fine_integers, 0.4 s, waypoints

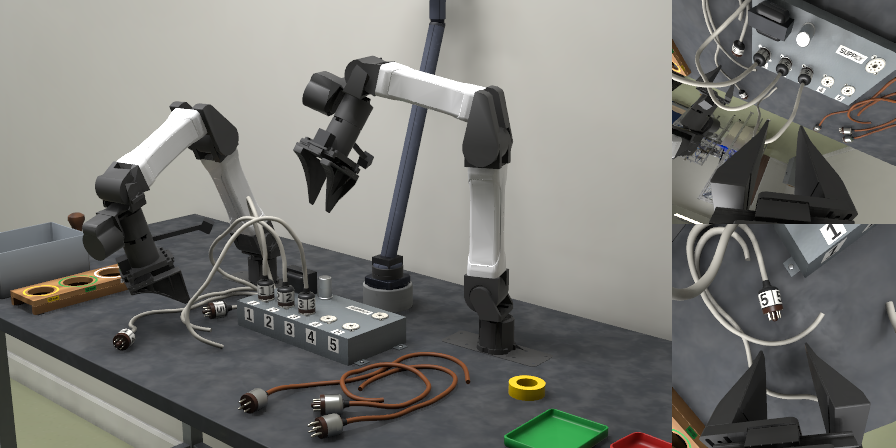R 339 -230 65, -28 9 -96, 44 90 -5, 53. L 187 -1 248, 51 -19 -84, -1 97 -22, 39. Camera 1538 1267 692, -71 -65 -25, -67 74 -2
33907,-22999,6506,-6581,-27683,-276,5269,18699,-95,24801,-939,25954,-2900,3863

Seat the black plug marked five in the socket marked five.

31448,-22460,4599,-6026,-27043,319,5269,18712,-100,24777,-963,25951,-2875,3863
